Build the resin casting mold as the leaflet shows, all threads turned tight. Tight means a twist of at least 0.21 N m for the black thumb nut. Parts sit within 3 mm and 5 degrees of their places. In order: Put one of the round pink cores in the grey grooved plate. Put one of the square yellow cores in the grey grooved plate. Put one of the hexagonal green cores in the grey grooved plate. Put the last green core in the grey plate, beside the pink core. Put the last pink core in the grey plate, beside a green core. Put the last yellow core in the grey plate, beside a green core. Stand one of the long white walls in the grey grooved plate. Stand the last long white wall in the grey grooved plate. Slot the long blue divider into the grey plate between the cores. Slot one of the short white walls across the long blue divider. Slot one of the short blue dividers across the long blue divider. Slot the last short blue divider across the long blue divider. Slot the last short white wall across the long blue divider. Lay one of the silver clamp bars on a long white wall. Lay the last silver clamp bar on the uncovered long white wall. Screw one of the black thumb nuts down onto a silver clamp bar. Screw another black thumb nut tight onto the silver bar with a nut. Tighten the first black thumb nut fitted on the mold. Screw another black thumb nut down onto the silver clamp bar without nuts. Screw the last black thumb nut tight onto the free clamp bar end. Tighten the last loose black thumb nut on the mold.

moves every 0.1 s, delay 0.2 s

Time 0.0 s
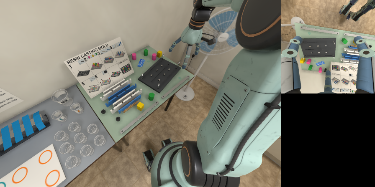C557 R559593374501600501406501466142t500418647i571541647m429541647e549511289

hold
B501498502
B504494507
B509489513
B513483520
B517478526
B520474531
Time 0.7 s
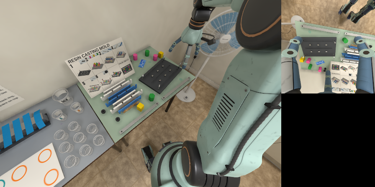C557 R559593374501600501406501466142t500418647i571541647m429541647e549511290

B523471534
B525468538
B527466540
B527466541
B527467541
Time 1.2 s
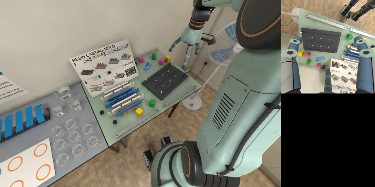C557 R559593374501600501406501466142t500418647i571541647m429541647e549511289

B526467540
B525469537
B522472533
B519476529
B516480525
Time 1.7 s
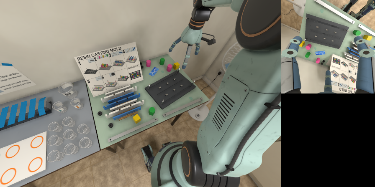C557 R559593374501600500406501466142t500418647i571541647m429541647e548511289

B512485519
B507489512
B503495505
hold
hold
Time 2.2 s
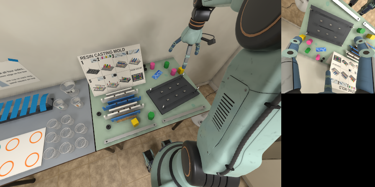C557 R559593374501600500406501466142t500418647i571541647m429541647e548511289

hold
hold
hold
hold
hold
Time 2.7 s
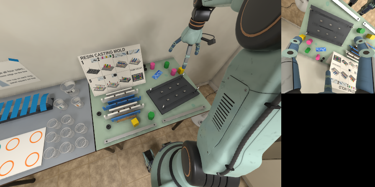C557 R559593374501600501406501466142t500418647i571541647m429541647e549511289

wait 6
R502495506500504500500t500503500i497498500m503498500
R504491513500509500500t500512500i490494500m510494500
R507496525500517500500i490494500m510494500
R510506536500524500500t500510500i491495500m509495500
R513521545500530500500t500507499i491495499m509495499
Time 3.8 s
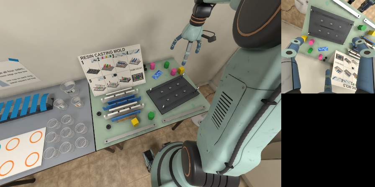C557 R561591380501600500402501480128t500428647i562536647m438536647e550513295

R515534548500532500500t500506500i491495500m509495500
R515544548500533500500t500505500i490495500m510495500
R514550548501533500500t500506500i490494500m510494500
R513552546501531500500t500507500i490494500m510494500
R512552541501528500500t500508500i490494500m510494500
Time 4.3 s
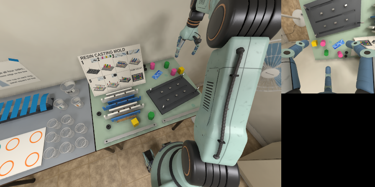C557 R568610405500600499408501539102t500437647i549529647m451529647e555533320

R509552530501521500500t500508500i490494500m510494500
R505551518501513500500t500508500i490494500m510494500
R502550508501506500500t500508500i490494500m510494500
R501550502t500508500i495497500m505497500
R500547500t500512500i495497500m505497500
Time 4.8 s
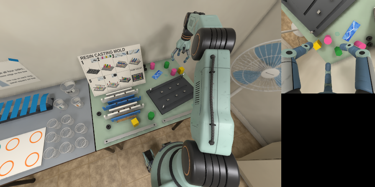C557 R572638419500600499426500567072t500449647i535520647m465520647e559556336

R500541500t500512500
R500529500t500502500i496498499m504498499
R500518499t500510497i485491495m515491495
R500508500t500504499i496498499m504498499
Rt500512497i489494496m511494496
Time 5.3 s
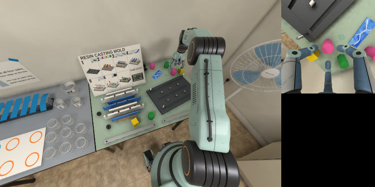C557 R572657419500600500426500567052t500461646i528516646m472516646e559563339

Rt500500501i508505502m492505502
hold
Ri509505503
Rt500498501
hold
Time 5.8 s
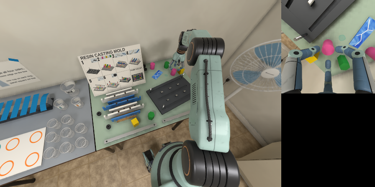C557 R572658419500600500426500567051t500466646i529517646m471517646e559563339

hold
R500503500
R500507500
R500513500
R500516500
R500514500
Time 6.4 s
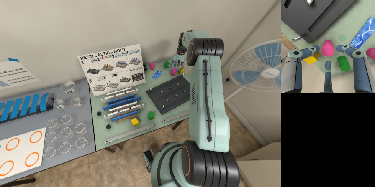C557 R572661419500600500426500567053t500465647i530517647m470518646e559565340

R500509500
R500505500
hold
hold
Rt500506500i495497500m504497500
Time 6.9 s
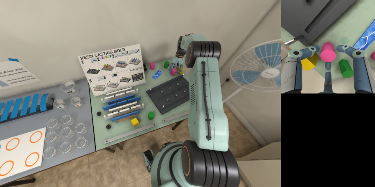C557 R572665419500600500426500567053t500465647i530517647m470518646e560568340

Rt500512500i490494500m510494500
hold
Rt500503499i495497498m504498499
Rt500511495i485491492m514492493
Rt500521490i473485484m526485485
Rt500526487i469482480m531482481
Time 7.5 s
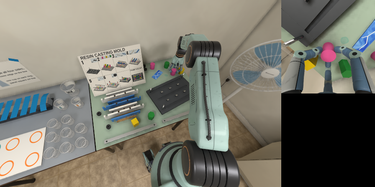C557 R572665419500600500426500567038t500474647i523513647m476514646e560567340

Rt500526487i469482480m531482481
Ri469482480
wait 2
R500492500
R500483498
R501471492497500503500
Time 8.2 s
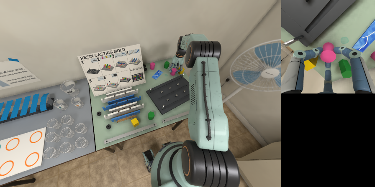C557 R572664419500600500426500567034t500476646i522512645m478513645e560567340

R501461485494500506500
R502461474490500511500
R503469463486500516500
R503482457483500520500
R503493454482500521500
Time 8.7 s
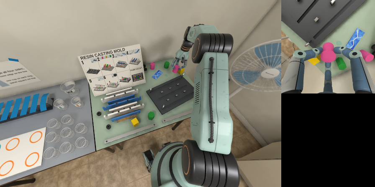C557 R573646407485598486426498567034t500476646i522512645m478513645e564557336

R503499453481500521500
R503501452481499521500
R503502452481499521500
R503502453482500521500
R502502455483500520500
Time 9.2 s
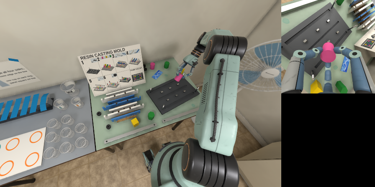C557 R573644381451576456427492568034t500476646i521512645m478513645e575561335

R502502460484500517500
R502502470488500513500
R501501481492500508500
R500501490496499504500
hold
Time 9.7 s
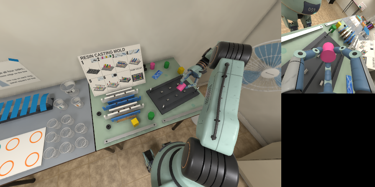C557 R574644362434547442430490571034t500476646i521512645m477512645e582566335

R500500500
hold
hold
R500500502504499500500
R500499505509497499500
R500498509517493498500
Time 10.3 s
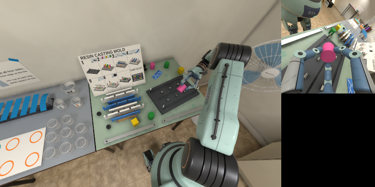C557 R574645361434546441430489570034t500476646i521512645m477512645e582566334

R501499513524489497500
R501498516527486495500
R500498516528484494500
R500498516528482493500
R501498516527480492500
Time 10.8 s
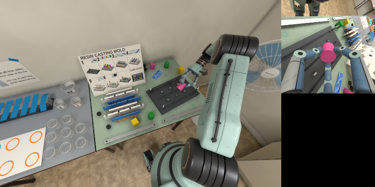C557 R574645368447571453417470547034t500476646i521512645m477512645e575552330

R500498516525479491500
R500499516523478490500
R500499516522477488500
R500501516521477487500
R500509514518478487500t500526486i470482481m531482480
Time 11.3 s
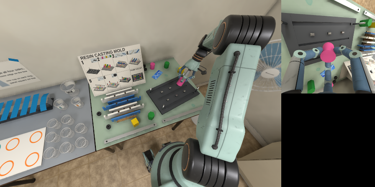C557 R575645378475594477404474495034t500476646i521512645m477512645e565537323

R500518512515481487500
R500520509510487491500
R500517505505493495500
R500510501
R500503500501500499500
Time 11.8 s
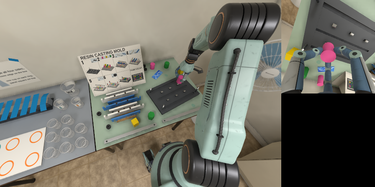C557 R576652385499600500409499459034t500476645i522512645m478513645e559534321

R500500500
hold
hold
R501502501500499500500
R501504501501499499500
R500508501
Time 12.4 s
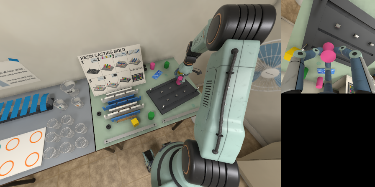C557 R576654386501600501409501458034t500476645i522512645m478513645e559535321

R500512500
R500513499
R500513500
R500509500
R500506500
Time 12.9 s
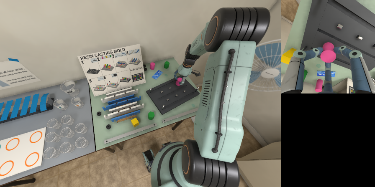C557 R576659386501600502410502457034t500476645i522513645m478513645e559537324

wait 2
Rt500520491i477486488m524485487
Rt500507498i491495497m509495497
Rt500499500i501500500m499500500
Rt500497500i502501500m498501500
Rt500496500i503502500m497502500
hold
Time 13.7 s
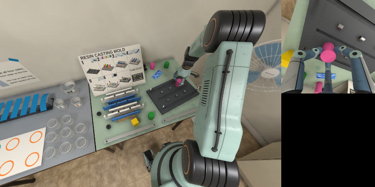C557 R576661386501600502410502457037t500474646i523513646m476514646e559538325

Rt500498500
Rt500498500i502501500
Rt500498500i502501500m499501500
Rt500498501m499501501
Ri502501501
Rt500499501m499501501
Rt500499500
R500499500
R500492500
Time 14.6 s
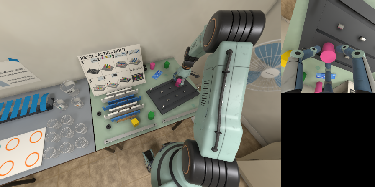C557 R576661386501600502410502457048t500468647i528516647m472516647e559538325

R501483501500501500500
R502474505500506500500
R503470511499513500500t500497500i503501500m497501500
R507478522499526501500
R511489533500538501500
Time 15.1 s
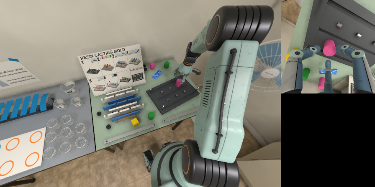C557 R577651388502600501406502467049t500467647i528516647m472516647e559534322

R513497539500545501500i501501500
R514500542500549500500
R514501543500551500500
R514503542500551501500
R513511540500548501500
